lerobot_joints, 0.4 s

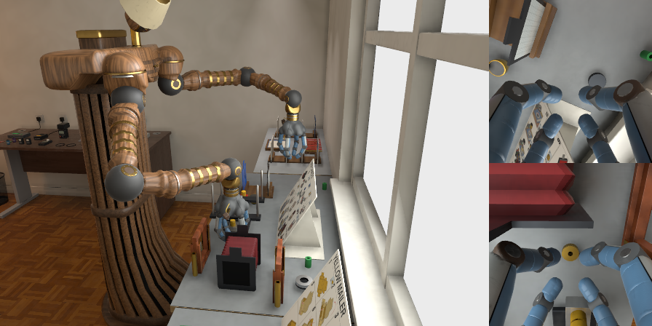R joints 75 70 -114 126 60 -83 -78, 483 -308 72, 0 0 -100, -71 71 0, 41, tips 0 -31 179, 30 0 178, 0 30 178, -29 0 178. L joints 45 90 -99 100 89 -81 -54, 697 217 238, 0 -1 -100, 33 95 -1, 38, tips 0 29 179, 29 0 179, 0 -29 179, -29 0 179. Torso joints 395. Base. Camera 728 -1551 835, -14 93 -34, 99 14 -2
{"right_j1.pos": 74.5, "right_j2.pos": 70.3, "right_j3.pos": -114.3, "right_j4.pos": 125.6, "right_j5.pos": 59.6, "right_j6.pos": -83.1, "right_j7.pos": -77.8, "right_grip.pos": 21, "right_thumb_x.pos": 0.0, "right_thumb_y.pos": -31.2, "right_thumb_z.pos": 178.6, "right_index_x.pos": 29.7, "right_index_y.pos": -0.2, "right_index_z.pos": 177.7, "right_middle_x.pos": -0.2, "right_middle_y.pos": 29.9, "right_middle_z.pos": 178.0, "right_ring_x.pos": -29.4, "right_ring_y.pos": 0.3, "right_ring_z.pos": 178.1, "left_j1.pos": 45.1, "left_j2.pos": 90.3, "left_j3.pos": -99.0, "left_j4.pos": 100.1, "left_j5.pos": 88.8, "left_j6.pos": -80.8, "left_j7.pos": -54.0, "left_grip.pos": 19, "left_thumb_x.pos": 0.0, "left_thumb_y.pos": 28.8, "left_thumb_z.pos": 179.0, "left_index_x.pos": 28.6, "left_index_y.pos": -0.1, "left_index_z.pos": 178.5, "left_middle_x.pos": 0.1, "left_middle_y.pos": -28.7, "left_middle_z.pos": 178.5, "left_ring_x.pos": -29.1, "left_ring_y.pos": -0.1, "left_ring_z.pos": 178.8, "t1.pos": 395.2, "forward.pos": 0.0, "left.pos": 0.0, "turn_left.pos": 0.0}

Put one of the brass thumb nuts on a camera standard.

{"right_j1.pos": 74.4, "right_j2.pos": 68.0, "right_j3.pos": -117.6, "right_j4.pos": 122.1, "right_j5.pos": 56.3, "right_j6.pos": -80.3, "right_j7.pos": -78.9, "right_grip.pos": 23, "right_thumb_x.pos": 0.0, "right_thumb_y.pos": -32.7, "right_thumb_z.pos": 179.3, "right_index_x.pos": 32.1, "right_index_y.pos": -0.2, "right_index_z.pos": 178.6, "right_middle_x.pos": -0.2, "right_middle_y.pos": 32.0, "right_middle_z.pos": 178.9, "right_ring_x.pos": -32.7, "right_ring_y.pos": 0.3, "right_ring_z.pos": 178.7, "left_j1.pos": 45.1, "left_j2.pos": 90.3, "left_j3.pos": -99.0, "left_j4.pos": 100.1, "left_j5.pos": 88.8, "left_j6.pos": -80.8, "left_j7.pos": -54.0, "left_grip.pos": 20, "left_thumb_x.pos": 0.0, "left_thumb_y.pos": 29.1, "left_thumb_z.pos": 179.4, "left_index_x.pos": 29.0, "left_index_y.pos": -0.1, "left_index_z.pos": 178.7, "left_middle_x.pos": 0.1, "left_middle_y.pos": -29.1, "left_middle_z.pos": 178.7, "left_ring_x.pos": -29.2, "left_ring_y.pos": 0.0, "left_ring_z.pos": 178.7, "t1.pos": 395.2, "forward.pos": -0.1, "left.pos": 0.0, "turn_left.pos": 0.0}
